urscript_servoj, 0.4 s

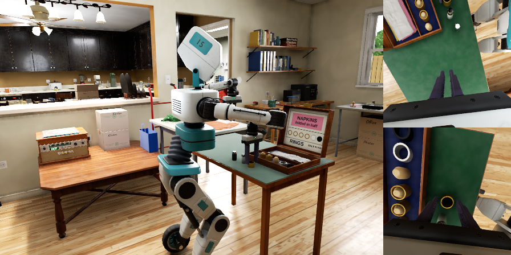R joints 82 43 -99 123 77 -81 -20, 351 -148 38, 0 0 -100, -98 -20 0, 58. L joints 100 46 -81 113 -77 102 -21, 398 183 238, 0 0 -100, -100 0 0, 16. Torso joints 282. Base. Camera -496 -1417 578, 34 92 -21, 94 -35 -2
servoj([1.4260, 0.7432, -1.7311, 2.1397, 1.3384, -1.4159, -0.3446]) # right
rq_move(139) # right
servoj([1.7464, 0.7977, -1.4129, 1.9748, -1.3456, 1.7811, -0.3626]) # left
rq_move(224) # left
set_torso([0.282])
set_base([0.000, 0.000, 0.0000])

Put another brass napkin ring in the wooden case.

servoj([1.3930, 0.7363, -1.7479, 2.1231, 1.2983, -1.3944, -0.3457]) # right
